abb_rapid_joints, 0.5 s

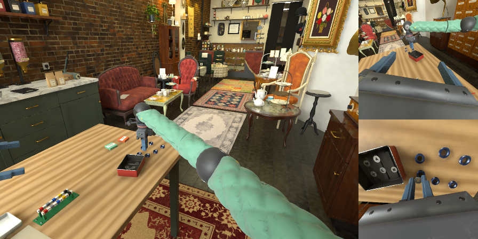R joints 75 6 -54 37 -126 97 -43, 1066 -86 63, -1 1 -100, 93 -38 -1, 18. L joints 28 57 -15 110 118 -49 114, 766 327 266, 44 -88 -16, -87 -37 -33, 110. Torso joints 605. Camera 145 -29 605, 89 -24 -39, -26 -96 0
T_ROB_R: MoveAbsJ [74.7,5.6,-54.2,37.5,-126.3,97.0,-43.0], vmax, fine, tool0;
T_ROB_R: g_MoveTo 18.2;
T_ROB_L: MoveAbsJ [27.9,57.1,-14.5,109.7,117.9,-49.0,114.4], vmax, fine, tool0;
T_ROB_L: g_MoveTo 110.0;
Set_torso [605.0];

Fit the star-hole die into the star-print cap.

T_ROB_R: MoveAbsJ [74.7,5.5,-52.7,36.6,-127.9,97.2,-44.2], vmax, fine, tool0;
T_ROB_R: g_MoveTo 15.7;
T_ROB_L: MoveAbsJ [28.0,57.2,-14.5,109.7,117.9,-49.0,114.5], vmax, fine, tool0;
Set_torso [603.8];
